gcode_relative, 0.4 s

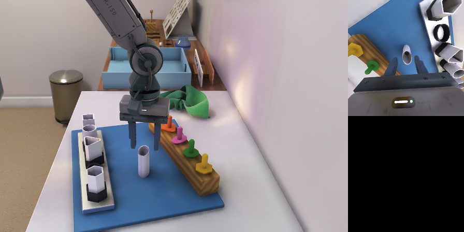R 545 -136 104, -1 0 -100, -94 33 1, 46. Base. Camera 427 -801 552, 24 84 -48, 97 -26 3

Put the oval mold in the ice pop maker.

G91 G1 X-0.6 Y0.3 Z-9.6 A0.1 B0.2 C0.4 S46.3
